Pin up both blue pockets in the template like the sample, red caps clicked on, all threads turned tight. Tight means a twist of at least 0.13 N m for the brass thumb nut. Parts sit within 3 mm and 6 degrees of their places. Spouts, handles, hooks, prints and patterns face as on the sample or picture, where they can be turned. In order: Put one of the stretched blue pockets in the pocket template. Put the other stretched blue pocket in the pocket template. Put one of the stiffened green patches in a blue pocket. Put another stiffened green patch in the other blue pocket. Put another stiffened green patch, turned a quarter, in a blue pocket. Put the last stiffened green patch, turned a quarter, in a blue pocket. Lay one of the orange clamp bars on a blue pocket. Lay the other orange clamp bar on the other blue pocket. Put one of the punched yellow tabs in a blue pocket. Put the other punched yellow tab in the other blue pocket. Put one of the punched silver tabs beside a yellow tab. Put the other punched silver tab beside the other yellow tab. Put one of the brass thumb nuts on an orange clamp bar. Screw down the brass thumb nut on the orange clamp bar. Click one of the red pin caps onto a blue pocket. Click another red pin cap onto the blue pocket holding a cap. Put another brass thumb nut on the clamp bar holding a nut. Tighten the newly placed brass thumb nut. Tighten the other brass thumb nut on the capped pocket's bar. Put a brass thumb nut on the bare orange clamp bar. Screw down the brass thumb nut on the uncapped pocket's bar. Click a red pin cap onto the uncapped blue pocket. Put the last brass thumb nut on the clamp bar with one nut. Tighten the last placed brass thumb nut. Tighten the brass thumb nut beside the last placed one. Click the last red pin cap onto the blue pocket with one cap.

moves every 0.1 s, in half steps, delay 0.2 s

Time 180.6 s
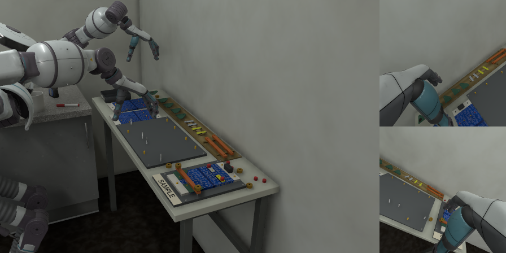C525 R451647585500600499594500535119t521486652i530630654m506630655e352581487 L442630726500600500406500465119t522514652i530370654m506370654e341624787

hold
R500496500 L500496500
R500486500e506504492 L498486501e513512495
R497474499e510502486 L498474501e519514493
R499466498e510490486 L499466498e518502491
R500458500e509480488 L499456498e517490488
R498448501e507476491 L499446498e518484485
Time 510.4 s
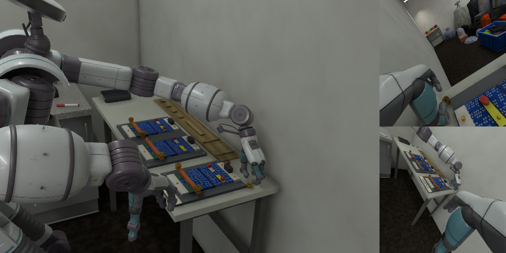C525 R479659447500600500550500587119t521486652i530630654m506630655e371576379 L563705564502600496456504590018t524469633i525415635m509446592e454631635

hold
L498512501
L499522503
L500524500
L502516499499498498500
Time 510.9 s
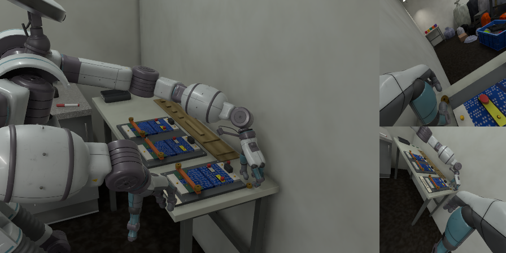C525 R479659447500600500550500587119t521486652i530630654m506630655e370576379 L563707563502600497456503590018t524469633i525415635m509446592e454631634

L500508500
L499502503500500500500
hold
Lt500499500i500502500
Lt500495500i501505500
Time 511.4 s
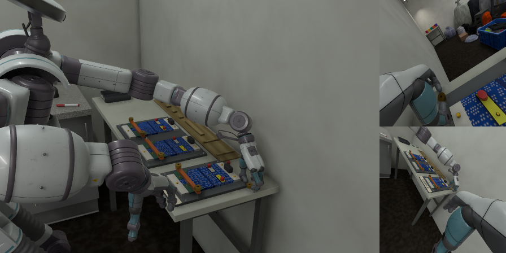C525 R479659447500600500550500587119t521486652i530630654m506630655e370576379 L563711564503600497455504589018t524469633i525415635m509446592e454633634

Lt500492500i501508500
Lt500489500i501510500
Li501505500
Lt500505499i500501499
Lt501502498i501504497m500500498
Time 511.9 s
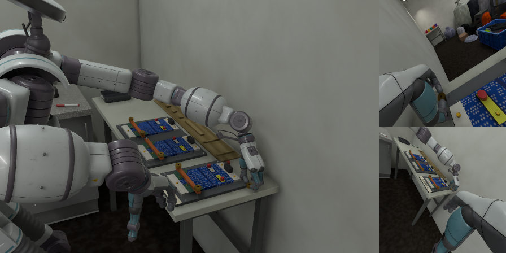C525 R479659447500600500550500587119t521486652i530630654m506630655e370576379 L563711564502600497455504589007t524462633i526422636m509446592e454633633

Lt501498497i501507496m500501496
Lt501494497
Lt500492498i501507498m500500496
Lm500500496
Li501508497m500500496
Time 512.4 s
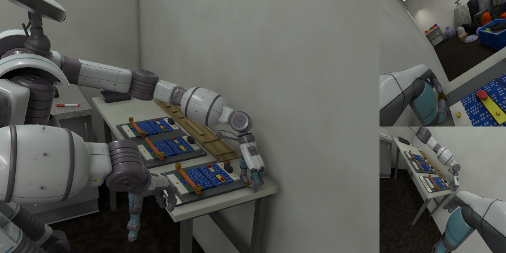C525 R479659447500600500550500587119t521486652i530630654m506630655e371576379 L563711564502600497455504589007t525463632i527424634m509447589e454634633

Lt501492498i502509497m500500496
L500496500m500500496
L500480500
L498460501m500499497
L488434508e496458537
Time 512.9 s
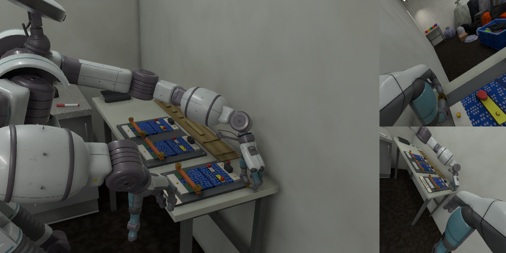C525 R479659447500600500550500587119t521486652i530630654m506630655e370576379 L563710564502600497455504589006t524462633i527424636m509446583e454633634

L474422518e488450557
L458432532498498501500m500498498e473456575
L448456539498492501500
L459480534498480501500
L473494520499470503500
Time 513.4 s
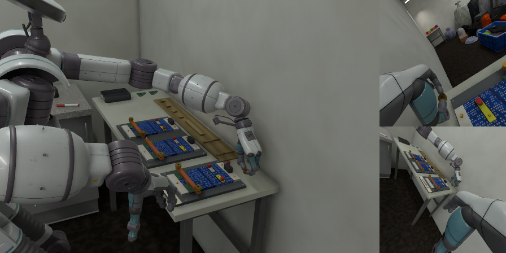C525 R479659447500600500550500587119t521486652i530630654m506630655e370576379 L558695567503600497455504589007t525462633i527424636m509445579e451624645

L474500518499464503500
L467498527500462500500
L452500538500462500500e464446559
L440498547500462500500
L433500551500464500500
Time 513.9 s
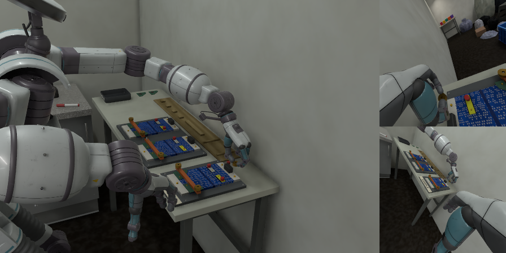C525 R480659447500600500550500587119t521486652i530630654m506630655e370576379 L548692574503600497432504574008t525462633i527424636m509444578e442614661

L433500549498464501500
L434502549499462503500
L436500548501462502500
L436500548500462500500
L436500548500462500500e443516543
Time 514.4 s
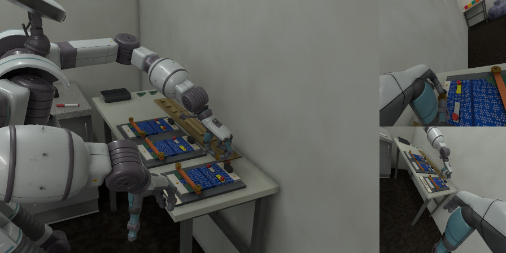C525 R479659447500600500550500587119t521486652i530630654m506630655e370576379 L531692587504600498411505546008t525462633i527424636m509444578e428607678

L436500548501462502500e446510540
L436500548501462502500e449514535
L434504549501462502500e448518533
L436500548501462502500e449514531
L434500549501462502500e454512525
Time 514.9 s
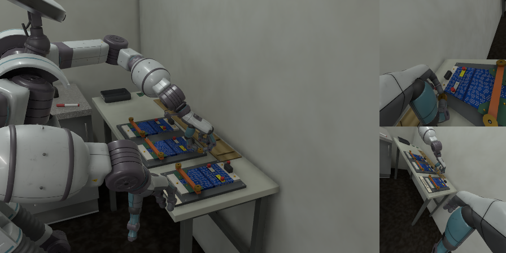C525 R479659447500600500550500587119t521486652i530630654m506630655e370576379 L513692600505600499401505512008t525462633i527424636m509444578e413612690

L434502549501462502500e454510525
L434502549501464502500e455510522
L434504549501464502500e456510520
L434502549501462502500e459508517
L436500548501462504500e461506516
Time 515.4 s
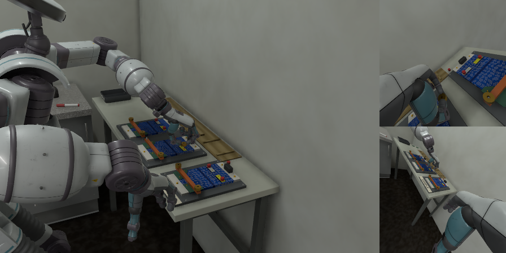C525 R479659447500600500550500587119t521486652i530630654m506630655e370576379 L495692613505600500403505477008t525462633i527424636m509444578e398616697

L434502549501462504500e462506513
L434504549501462504500e462506513
L434504549501462502500e460504514
L434502549501462502500
L434502549501462504500
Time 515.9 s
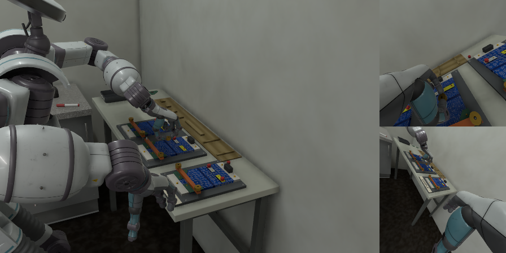C525 R479659447500600500550500587119t521486652i530630654m506630655e371576379 L478692626505600501417505445008t525462633i527424636m509444578e386618702

L436504548501462504500
L440502547501464504500e465502508
L444504541501466504500e470500506
L458510532501476504500e478504504
L473518520501486504500i501509495e486508503
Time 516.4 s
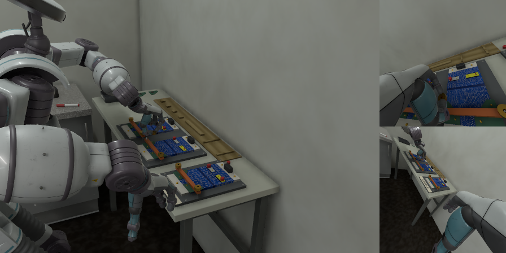C525 R479659447500600500550500587119t521486652i530630654m506630655e370576379 L460692638504600502441504420008t525462633i527424636m509444578e373619705

L487528511e494510500
L495532504501496502500e501512497
L498522501
L500508500
L500500500
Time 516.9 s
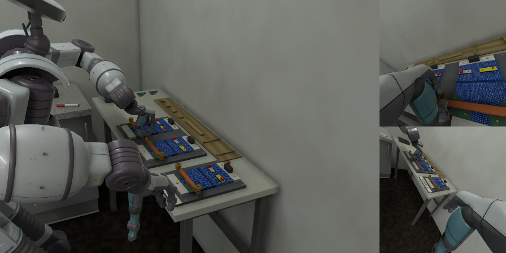C525 R479659447500600500550500587119t521486652i530630654m506630655e370576379 L453697643503600503452504413008t525462633i527424636m509444578e369621706

hold
hold
L500500500499500498500
L500502500497500497500
L497504499497502497500
L497506499
